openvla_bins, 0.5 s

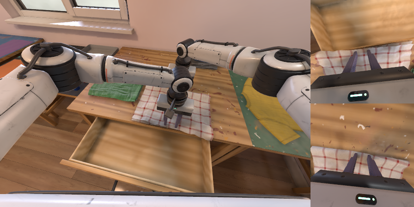R 130 -79 669, 2 55 83, 97 19 -15, 40. L 74 94 528, 0 63 77, -97 -19 16, 39. Base. Camera 1305, 0 -63 -77

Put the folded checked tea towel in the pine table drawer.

128 132 134 128 128 128 79 128 133 133 128 128 128 79 128 128 128
